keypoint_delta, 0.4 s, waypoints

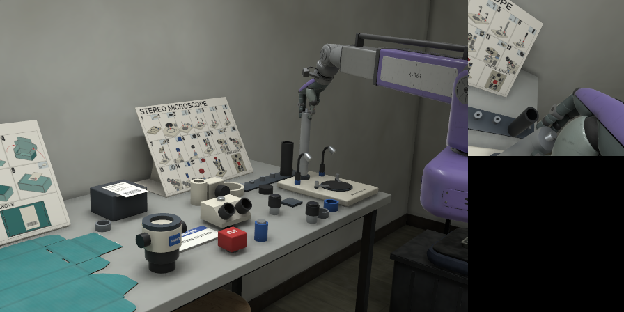R 249 286 1722, 0 100 -2, -39 2 92, 25, tips 15 28 121, 24 67 123, 6 68 123, -8 30 75, -17 31 67. Base. Camera 530, 1 24 97, 100 -3 0

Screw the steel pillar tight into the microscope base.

R501499499464501519534500485t502514495i498488497m500490496r500498494l502499493 B500500500
